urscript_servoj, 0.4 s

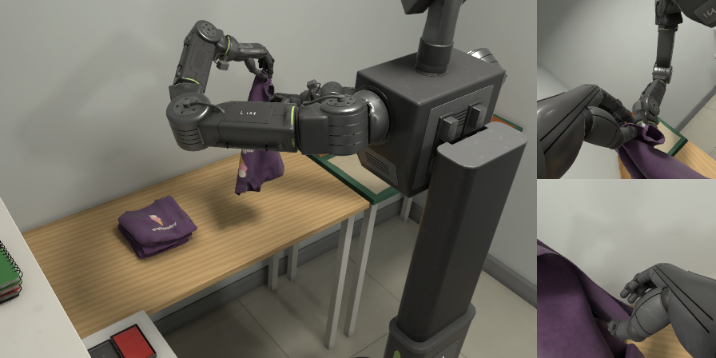R joints 32 25 -49 100 39 -29 78, 547 51 368, 3 93 -37, 100 -4 0, 34, tips 13 16 104, 18 62 106, 3 64 105, -10 65 102, -23 66 92. L joints 77 46 -68 89 137 -73 -65, 489 92 523, -11 -43 -90, 21 87 -44, 0, tips 13 -37 103, 18 -48 105, 3 -48 104, -11 -43 102, -23 -44 91. Torso joints 939. Base. Camera -595 901 1181, 64 -49 -59, -59 -81 3
servoj([0.5581, 0.4415, -0.8529, 1.7425, 0.6843, -0.5059, 1.3572]) # right
rq_move(147) # right
set_thumb([0.013, 0.016, 0.104]) # right
set_index([0.018, 0.062, 0.106]) # right
set_middle([0.003, 0.064, 0.105]) # right
set_ring([-0.010, 0.065, 0.102]) # right
set_little([-0.023, 0.066, 0.092]) # right
servoj([1.3517, 0.7951, -1.1797, 1.5512, 2.3906, -1.2767, -1.1387]) # left
rq_move(255) # left
set_thumb([0.013, -0.037, 0.103]) # left
set_index([0.018, -0.048, 0.105]) # left
set_middle([0.003, -0.048, 0.104]) # left
set_ring([-0.011, -0.043, 0.102]) # left
set_little([-0.023, -0.044, 0.091]) # left
set_torso([0.939])
set_base([0.000, 0.000, 0.0000])

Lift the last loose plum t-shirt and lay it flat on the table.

servoj([0.5407, 0.4111, -0.8398, 1.7386, 0.6375, -0.5204, 1.3728]) # right
rq_move(141) # right
set_thumb([0.013, 0.015, 0.104]) # right
set_index([0.018, 0.064, 0.105]) # right
set_ring([-0.010, 0.064, 0.102]) # right
set_thumb([0.015, -0.052, 0.096]) # left
set_index([0.017, -0.036, 0.100]) # left
set_middle([0.004, -0.044, 0.103]) # left
set_base([0.000, 0.000, 0.0001])
